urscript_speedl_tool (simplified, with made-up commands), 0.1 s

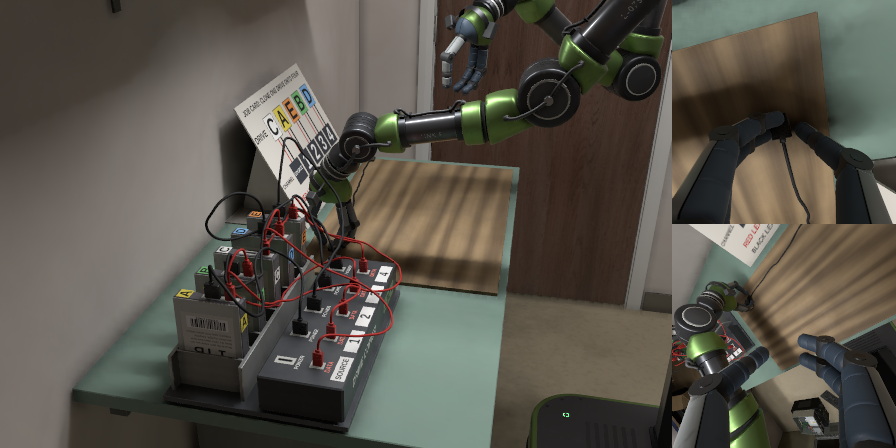R 234 376 1452, -33 92 -19, 70 38 61, 31, tips 0 -25 145, 12 23 146, -12 24 146. L -19 662 1330, 0 100 -6, -84 4 53, 18, tips 0 21 145, 12 -9 145, -12 -21 147. Base. Camera 690, -1 43 90, 100 2 0

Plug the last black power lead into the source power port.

right: speedl(in_tool([0.000, 0.000, 0.000, 0.00, 0.00, 0.00]), a=5)
right: rq_move(190)
right: set_thumb([0.000, 0.000, 0.000])
right: set_index([0.000, 0.000, 0.000])
right: set_middle([0.000, 0.000, 0.000])
left: speedl(in_tool([0.000, 0.000, 0.000, 0.00, 0.00, 0.00]), a=5)
left: rq_move(234)
left: set_thumb([0.000, 0.000, 0.000])
left: set_index([0.000, 0.001, 0.009])
left: set_middle([0.000, 0.059, -0.008])
set_base([0.000, 0.000, 0.00])
